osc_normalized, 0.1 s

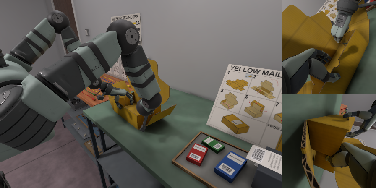R 556 -81 898, 75 -3 -66, 7 100 4, 0, tips 14 46 100, 13 53 106, 6 38 53, -8 36 47. L 483 49 924, 21 -11 -97, -89 39 -24, 51, tips 12 -7 104, 18 -71 105, 3 -71 105, -10 -72 102. Base. Camera 79 -575 1317, 58 70 -41, 75 -66 -6

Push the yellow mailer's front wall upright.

[0.000, 0.017, 0.094, 0.042, 0.075, -0.003, 1.00, 0.000, 0.000, 0.000, 0.000, 0.000, 0.000, 0.000, 0.000, 0.000, 0.000, 0.000, 0.000, 0.002, -0.001, -0.001, 0.000, 0.000, 0.000, -0.20, 0.000, 0.000, 0.000, 0.000, 0.000, 0.000, 0.000, 0.000, 0.000, 0.000, 0.000, 0.000, 0.000, 0.000, 0.000]
